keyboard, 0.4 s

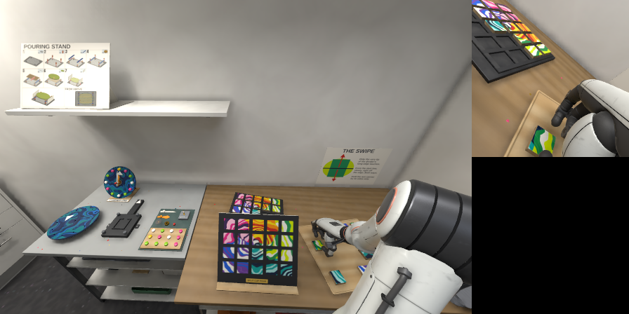R 414 760 461, 0 100 1, -9 -1 100, 27, tips 24 32 155, 24 101 157, 9 62 106, -14 57 94, -31 56 85. Base. Camera 792, 0 50 87, 100 0 0

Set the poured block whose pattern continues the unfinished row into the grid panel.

> f6 s1
